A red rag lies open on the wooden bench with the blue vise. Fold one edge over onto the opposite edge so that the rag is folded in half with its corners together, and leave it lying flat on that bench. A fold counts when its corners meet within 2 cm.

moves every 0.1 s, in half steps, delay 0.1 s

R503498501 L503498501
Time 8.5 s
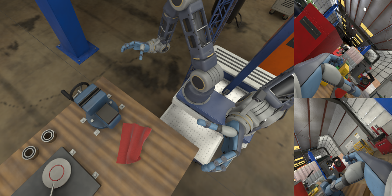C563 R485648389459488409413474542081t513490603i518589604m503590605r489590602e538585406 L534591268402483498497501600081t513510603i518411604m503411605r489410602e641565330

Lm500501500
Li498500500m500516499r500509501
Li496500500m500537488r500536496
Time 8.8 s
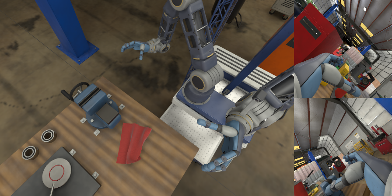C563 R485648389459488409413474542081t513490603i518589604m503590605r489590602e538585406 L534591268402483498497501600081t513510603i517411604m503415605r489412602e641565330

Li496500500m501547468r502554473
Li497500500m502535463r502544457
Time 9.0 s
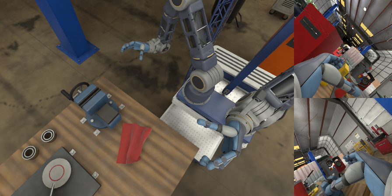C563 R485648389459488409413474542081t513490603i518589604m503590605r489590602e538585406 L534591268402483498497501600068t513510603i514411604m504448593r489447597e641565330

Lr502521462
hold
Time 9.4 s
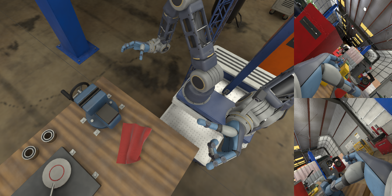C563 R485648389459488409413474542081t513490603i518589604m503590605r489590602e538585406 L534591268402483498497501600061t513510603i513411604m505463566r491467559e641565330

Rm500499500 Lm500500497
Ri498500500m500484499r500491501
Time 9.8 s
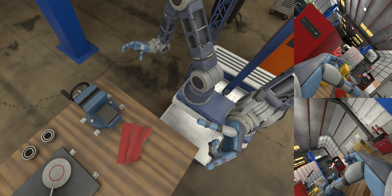C563 R485648389459488409413474542081t513490603i517589604m503580605r489584603e538585406 L534591268402483498497501600061t513511603i513411604m505463563r491466556e641565330

Ri497500500m502464463r502457456
Rm501484473r502480461
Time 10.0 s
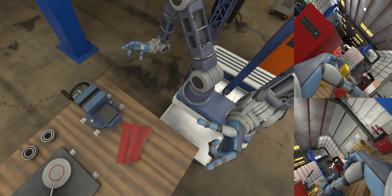C563 R485648389459488409413474542065t513490603i514589604m504545584r490543588e538585406 L534591268402483498497501600061t513511603i513411604m505463563r491466556e641565330

Rm501496488r501497479
Rm500499495
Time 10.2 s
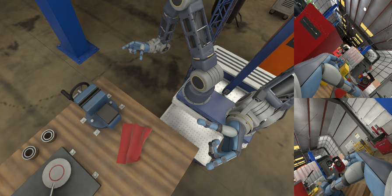C563 R485648389459488409413474542061t513489603i513589604m505537566r491533559e538585406 L534591268402483498497501600061t513511603i513411604m505463563r491466556e641565330

Rt500501500i500499500m500500496r500500497 Lt500499500i500501500
R498500488503496503500t500512501i500489501m500500497 L492506507495502497500t500488501i500511501
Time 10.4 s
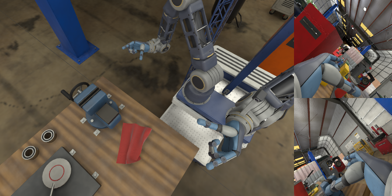C563 R485648389459488409413474542061t513490603i513589604m505536565r492533557e538585406 L534591268402483498497501600061t513511603i513411604m505463563r491466556e641565330

R495502470510490505500t500514501i500485501 L478518517488508489500t500488501i500515501
R492504454515484508500t500514501i500485501 L466528527482512483500t500486501i500515501
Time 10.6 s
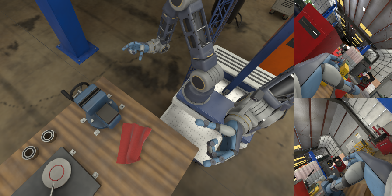C563 R484649386463491408412471538046t513499604i513579605m505537563r492533556e537585405 L532593270401487501500506600047t513502604i513421605m505463563r491466556e640564329

R493506444519480509500t500512500i500487500 L460536533480514481500t500488500i500513500
R494508439522478510500t500512500i500489500 L459542536477514480500t500487500i500511500
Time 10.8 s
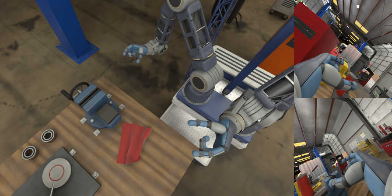C563 R483650379470496405411465529035t513506605i513570605m505537563r491533556e535585403 L527597274400494507506513599036t513495605i513429605m505463563r491466556e636563326

R494510439522478510500t500512499i500489499m500500499r500500499 L459546536476514478500t500494500i500505500
R496512440520478511500t500504500i500497500m501500500r500501500 L461548537476514478500t500496500i500503500
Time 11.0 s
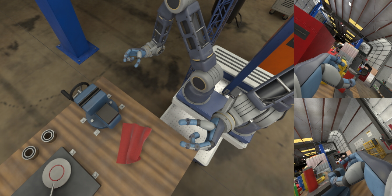C563 R483651374476502403410461521027t513512605i513565605m505537562r491533556e534585402 L523601277401501511511520597027t513489605i513435605m505463563r491466556e634563324

R499514442520478511500t500502500m501500500 L463552536476516478500t500498500
R501516441522478510500t501511498i501487498m500500499r500500499 L466554538476516478500t500497500
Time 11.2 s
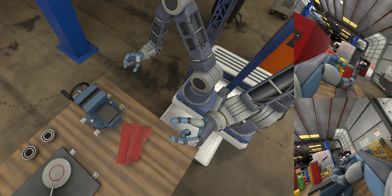C563 R483653367484509402411456510022t513515604i513562605m506536562r491534555e531585400 L519607281402510516518527594025t513488605i513435605m505463563r491466556e630562321

R501516443523478512500t499500500i500501500m499500500r500499500 L468558537476516478500t500496499i500506499m500500499r500500499
R504516444521478512500t500498500 L471560536476514478500t501486497i501516497m500500497r500500498
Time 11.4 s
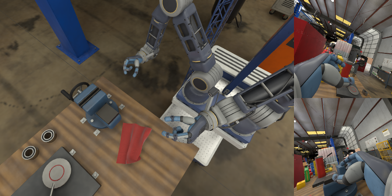C563 R483655359494519402413451496014t513520604i513556604m505536562r492534555e528585396 L514616286405523521528535589022t513485604i513437605m505463563r491466556e623562316

R504518446520478511500m500500501r500500501 L475562535476514478500t500499500i500499500m500500499r501500500
R507520448522480510500 L479564534476516478500m500500501r500500501
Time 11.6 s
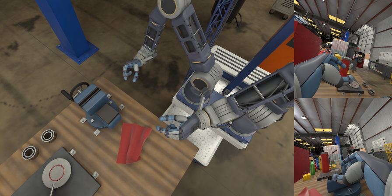C563 R483657354500524403415449488020t513517604i513562605m505536562r492533555e527585395 L512621289407530523534540585012t513479603i513445604m505464561r491466555e620562314

R509522449522480510500 L481568533476516478500t499507501
R510524451520478511500 L485570532476514478500
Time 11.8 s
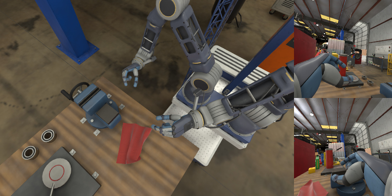C563 R484661347508534406419447474022t513515604i513564605m505536562r491534556e525585391 L509631294413542525544545578020t513483604i513437605m505464562r492466556e613563309

R511524453520478511500 L489570531476514478500
R512524457522478510500 L492570530478514477500
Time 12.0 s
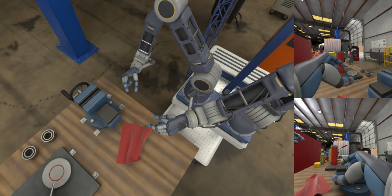C563 R485664342514542410424446463022t513515604i513564605m505536563r491534556e523585388 L508640297418552525552548571022t512485604i513436605m505464562r491466556e607565306

R512526459522478510500 L494570529478516475500
R514528462520478511500 L498572526476516476500
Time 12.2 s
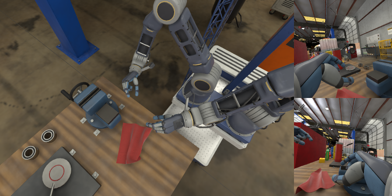C563 R486666339519548414428447455022t513515604i513564605m505536563r491534556e522585386 L507646300423559525558548565023t512485604i513436605m505464562r491466556e605565305

R514528464520478511500 L501572525476514478500
R513526469522478510500 L505572524477514480500
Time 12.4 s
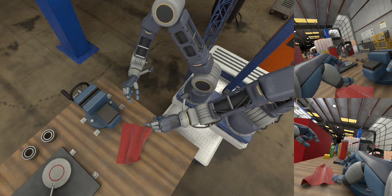C563 R488671333525557422436449443022t513515604i513564605m505536563r491534556e520585382 L507657303432570523568548555023t512485604i513436605m505464562r491466556e597568301

R514526471523480512500 L507572523476516478500
R515528472521480512500 L510572520476516478500
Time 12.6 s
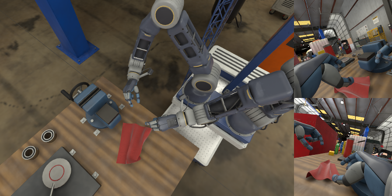C563 R489674330528565429443451433022t513515604i513564605m505536563r491534556e519584379 L508665305439577520575547546023t512485604i513436605m505464562r491466556e592570300

R516528476520478511500 L514570517476514478500
R513526481519480509500 L515560514480512481500
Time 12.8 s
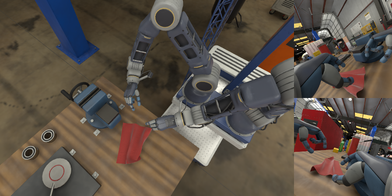C563 R491678328531571437451455425022t513515604i513564605m505536563r491534556e518584376 L509674307447583516581545538023t512485604i513436605m505464562r491466556e587573299

R511520488515486508500 L514546510485510484500
R506510494509492503500 L510528505491506490500
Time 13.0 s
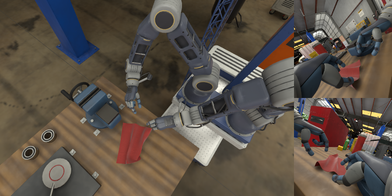C563 R492680327532575442456458421022t513515604i513564605m505536563r491534556e518584375 L510678308451586513584542533023t512485604i513436605m505464562r491466556e585574299

R504502499504496501500
hold
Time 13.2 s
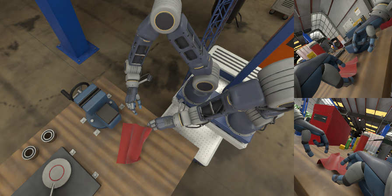C563 R492681326533577445458460418022t513515604i513564605m505536563r491534556e518584373 L511681308454588512586541530023t512485604i513436605m505464562r491466556e582575299

R503498501 L503498501500500500500
hold
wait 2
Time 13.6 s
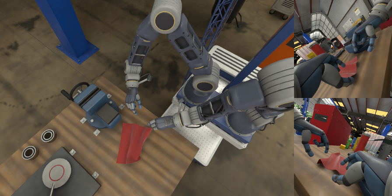C563 R492681326533577445459460418022t513515604i513564605m505536563r491534556e518584373 L511681308454588512586541530023t512485604i513436605m505464562r491466556e583575299

R504496501 L503496501
hold
hold
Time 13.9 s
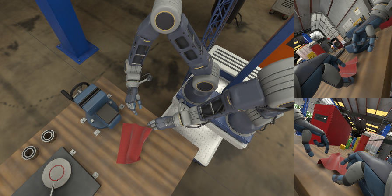C563 R493681326533577445458460418022t513515604i513564605m505536563r491534556e518584373 L511681308454588512586541530023t512485604i513436605m505464562r491466556e583575299

L501500502497500499500
L489512512489496497500
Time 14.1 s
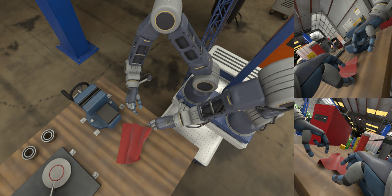C563 R493681326533577445458460418022t513515604i513564605m505536563r491534556e518583373 L511681308454588512586541530023t512485604i513436605m505464562r491466556e583575299

L475526520481490493500
L475532514481490491500
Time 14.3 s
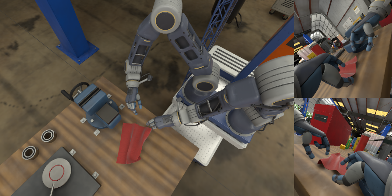C563 R493681326533577445458460418022t513515604i513564605m505536563r491534556e518583373 L509684310456590504586541530023t512485604i513436605m505464562r491466556e578577303

L482532501483492493500
L486524490489496497500
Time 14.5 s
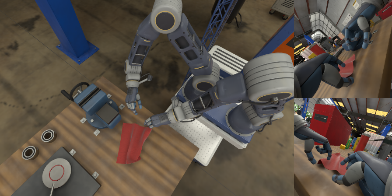C563 R493681326533577445458460418022t513515604i513564605m505536563r491534556e518583373 L506688310459591496587540530023t512485604i513436605m505464562r491466556e574580305

L487516485
L489508476
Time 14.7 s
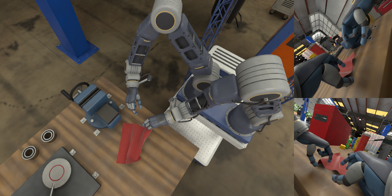C563 R493681326533577445458460418022t513515604i513564605m505536563r491534556e518583373 L505689309459591494586541530023t512485604i513436605m505464562r491466556e572581305

L490502474t500497500i499503500
L495500483t500495500i500504500m500500499r500500499
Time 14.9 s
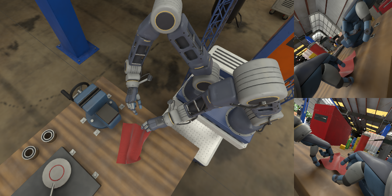C563 R493681326533577445458460418022t513515604i513564605m505536563r491534556e518583373 L504690306459591494586541530023t512485604i513436605m505464562r491466556e571582303

Li500504500m500499500r500500499
L501500502t500496500i500504500m500500501r501500500
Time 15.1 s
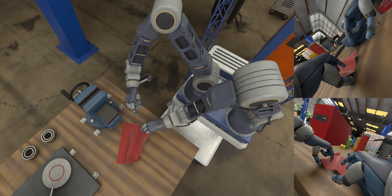C563 R493681326533577445458460418022t513515604i513564605m505536563r491534556e518583373 L503690304459591494586541530018t512482604i513439605m505464562r491466555e571582302

L503502501i500503500m500500499r500499500
Lt500497500i500504500m500501500r500500501
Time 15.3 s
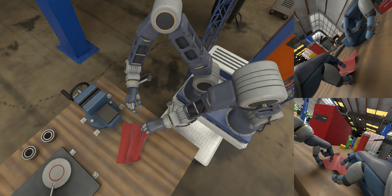C563 R493681326533577445458460418022t513515604i513564605m505536563r491534556e518583373 L503691305459591494586541530015t513480604i513441605m505463562r492466555e571583302

L502500499t500497500i500504500m500500501
L500500500t500496500i500504500m500500501
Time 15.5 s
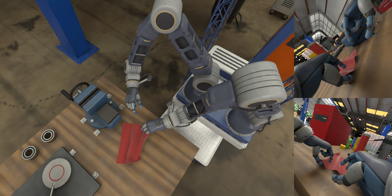C563 R493681326533577445458460418022t513515604i513564605m505536563r491534556e518583373 L503691304459591494586541530013t513479604i513443605m505464562r492466556e570583302

L500500500t500496500i500504500
L502502499t500496500i500504500
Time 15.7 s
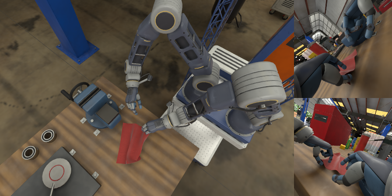C563 R493681326533577445458460418022t513515604i513564605m505536563r491534556e518583373 L503691304459591495586541530009t513477604i513445605m505464563r492466556e570583302

Lt500497500i500504500
Lt500496500i500505500
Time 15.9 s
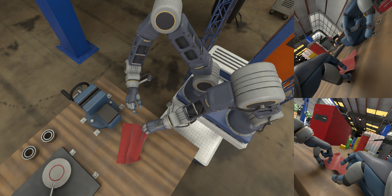C563 R493681326533577445458460418022t513515604i513564605m505536563r491534556e518583373 L503692304459591494586541530006t513474604i513448605m505464563r492466556e570583302

Lt500496500i501505500
Lt500496500i501505500
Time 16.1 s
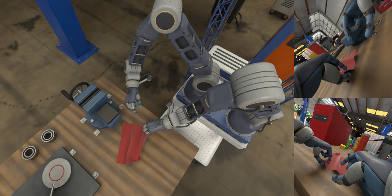C563 R493681326533577445458460418022t513515604i513564605m505536563r491534556e518583373 L503692304459591494586541530002t513472604i513451605m505464563r492466556e570583302

Lt500496500i501505500
Lt499496500i500505500
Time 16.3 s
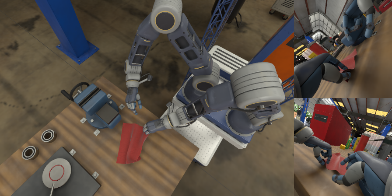C563 R493681326533577445458460418022t513515604i513564605m505536563r491534556e518583373 L503692304459591494586541530000t513470604i514453606m505464563r492466556e570583302

Lt500496500i501505499
Lt500496500i501506498
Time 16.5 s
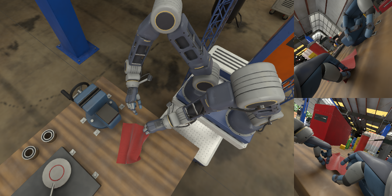C563 R493681326533577445458460418022t513515604i513564605m505536563r491534556e518583373 L503692304459591494586541530000t513468605i514455606m505464563r492466556e570583302

Lt500494500i501506498
Lt500493500
Lt500494498i500505499r500500499
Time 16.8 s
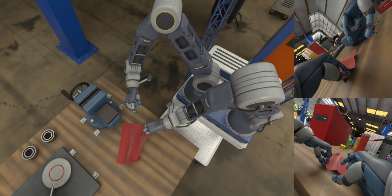C563 R493681326533577445458460418022t513515604i513564605m505536563r491534556e518583373 L503692304459591494586541530000t512468606i514455606m505464563r492466556e570583302

Lt501489496i501511497m500500498r500500498
Lt501486495i502514495m500500497r500500497
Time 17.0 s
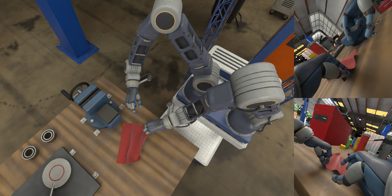C563 R493681326533577445458460418022t513515604i513564605m505536563r491534556e518583373 L503692304459591495586541530000t512467606i514455606m505464563r492466556e570583302

hold
L503494501502500499500m500500497r500500498
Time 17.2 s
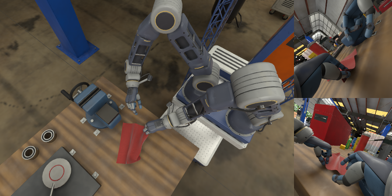C563 R493681326533577445458460418022t513515604i513564605m505536563r491534556e518583373 L503692304459591494586541530000t512468606i514457606m505464560r492466553e570583302

L504474499507500502500m500500497r500500498
L508452498514498504500r500500498
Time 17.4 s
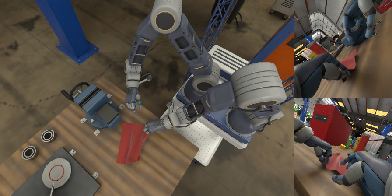C563 R493681326533577445458460418022t513515604i513564605m505536563r491534556e518583373 L503689304459591497586540531000t512468606i514457606m505464558r492466552e572582301

L513446496516498504500m500500497r500500498
L517448495516498504500r500500498
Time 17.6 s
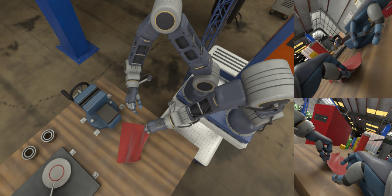C563 R493681326533577445458460418022t513515604i513564605m505536563r491534556e518583373 L504685304458591501586540533000t512468606i514457606m505464557r492466551e575580301

L519450494518498503500m500500497r500500498
L519454492518498503500r500499498
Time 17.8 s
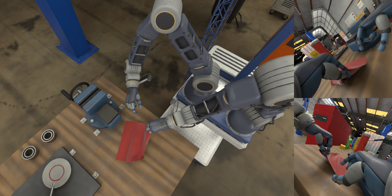C563 R493681326533577445458460418022t513515604i513564605m505536563r491534556e518584373 L506678303456590507585538537000t512468606i514457606m505464555r492466550e584574300

L519460494518498505500m500499498r500499498
L519468494516498505500
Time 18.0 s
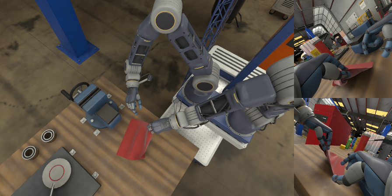C563 R493681326533577445458460418022t513515604i513564605m505536563r491534556e518584373 L507675303455589512584537540000t512468606i514457606m505464554r492466549e587573300

L517474495516498504500m500499499r500499499
L513482496516498504500r500499499
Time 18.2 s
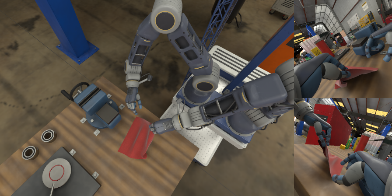C563 R493681326533577445458460418022t513515604i513564605m505536563r491534556e518584373 L509671302454587517583536543000t512468606i514457606m505463553r492465548e591571299

L508490498
Lr500499499
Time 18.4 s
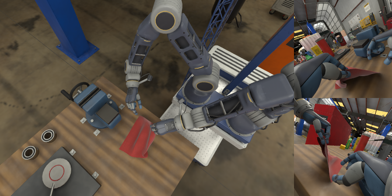C563 R493681326533577445458460418022t513515604i513564605m505536563r491534556e518584373 L510670302453586521582534545000t512468606i514457606m505462553r492465547e594570299

hold
L503498501
R504498499
